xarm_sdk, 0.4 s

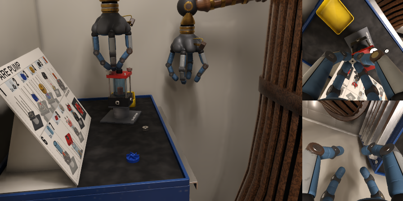R 203 -332 104, 0 0 -100, 89 -45 0, 66, tips 0 -43 179, 42 0 179, 0 42 179, -42 0 179. L 499 -217 190, 0 0 -100, -100 -1 0, 14, tips 0 17 178, 17 0 179, 0 -17 179, -17 0 179. Base. Camera 490 804 382, -11 -94 -31, -99 13 -2
right.set_servo_cartesian([202.7, -332.0, 103.6, -179.9, 0.0, 63.2])
right.set_gripper_position(285)
right.move_thumb(0.0, -42.8, 179.0)
right.move_index(42.5, 0.0, 178.8)
right.move_middle(0.0, 42.4, 178.8)
right.move_ring(-42.4, 0.0, 178.8)
left.set_servo_cartesian([498.6, -217.3, 190.3, 179.8, 0.1, -89.6])
left.set_gripper_position(61)
left.move_thumb(0.0, 16.9, 178.3)
left.move_index(16.6, 0.1, 178.9)
left.move_middle(-0.3, -16.6, 178.5)
left.move_ring(-16.6, 0.0, 178.8)
base.move(0.0, 0.0, 0.0)

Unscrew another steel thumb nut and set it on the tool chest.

right.set_servo_cartesian([202.9, -332.2, 103.5, -179.9, 0.0, 63.2])
right.set_gripper_position(287)
right.move_index(43.1, 0.0, 179.4)
right.move_middle(0.0, 43.1, 179.4)
right.move_ring(-43.1, 0.0, 179.4)
left.set_servo_cartesian([497.7, -217.8, 192.4, 179.9, 0.1, -39.7])
left.set_gripper_position(0)
left.move_thumb(0.0, 7.5, 173.0)
left.move_index(0.6, 1.6, 169.9)
left.move_middle(1.2, -2.6, 170.5)
left.move_ring(-1.4, -1.4, 169.9)
base.move(0.0, -0.2, 0.0)
